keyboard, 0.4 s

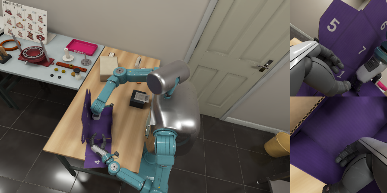R -179 1010 638, -18 57 80, -12 80 -59, 56, tips 15 9 124, 21 79 126, 4 80 125. L -131 987 439, -7 6 100, 99 14 6, 30, tips 15 -25 124, 21 -69 125, 4 -70 126. Base. Camera 1070, 13 77 62, 99 -16 0

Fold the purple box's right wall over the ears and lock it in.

R> f1 s1 x53 thumb 3 35 -9 index -1 -23 -5 middle 0 -11 -2 L> z2 middle 0 0 -1
